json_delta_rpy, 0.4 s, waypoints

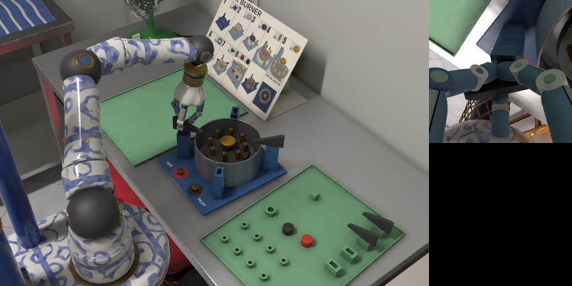R 456 278 146, -20 7 -98, 14 -99 -10, 5, tips 0 -11 144, 6 -1 144, -13 7 146. Base. Camera -149 -734 1175, 42 59 -69, 82 -58 0

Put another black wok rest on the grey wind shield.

{"arm": {"position": {"x": -0.6, "y": -0.7, "z": -8.9}, "rotation": {"roll": -0.2, "pitch": 0.1, "yaw": 0.0}, "grip": 0.00, "thumb": {"thumb_x": 0.0, "thumb_y": 8.0, "thumb_z": -4.8}, "index": {"index_x": -15.9, "index_y": 1.8, "index_z": -8.0}, "middle": {"middle_x": 18.3, "middle_y": -14.0, "middle_z": -13.0}}, "base": {"forward": 0.0, "left": -0.3, "turn_left": 0.0}}
